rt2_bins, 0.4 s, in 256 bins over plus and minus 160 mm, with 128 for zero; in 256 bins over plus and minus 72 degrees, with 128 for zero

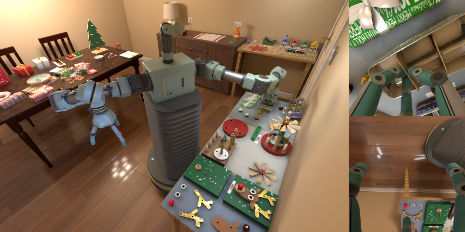R 304 -418 284, 0 0 -100, 0 100 0, 142, tips 0 -82 147, 71 41 147, -71 41 147. L 252 682 49, -1 2 -100, -48 88 2, 4, tips 0 11 147, 7 -6 147, -8 -6 147. Base. Camera 936 -360 849, -71 29 -64, 42 90 -6

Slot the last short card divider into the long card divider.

0 128 128 128 128 128 128 0 128 128 128 128 128 128 128 128 128 128 128 128 128 128 128 218 128 134 128 133 126 128 123 126 128 128 128 128
